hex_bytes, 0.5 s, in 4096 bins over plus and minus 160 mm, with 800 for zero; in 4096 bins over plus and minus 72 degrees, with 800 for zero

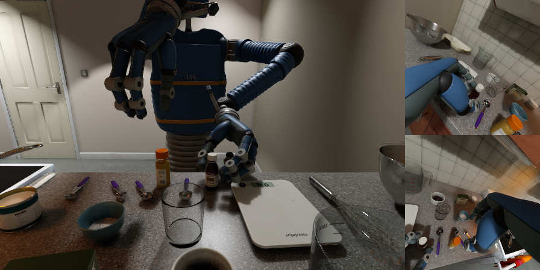R -122 74 482, -1 100 0, -47 0 -88, 75, tips 27 24 198, 41 125 199, 11 125 199, -18 65 107. L 36 246 494, -55 50 -67, -77 0 64, 50, tips 26 -35 198, 42 -112 200, 11 -111 200, -18 -65 107. Camera 1214, 0 30 95, 100 -1 0

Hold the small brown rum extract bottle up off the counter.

7FE80180080080080082F8008008008008008008008008008008008007FE80481F800800800C4D8037B58018008518007FF864800800800800
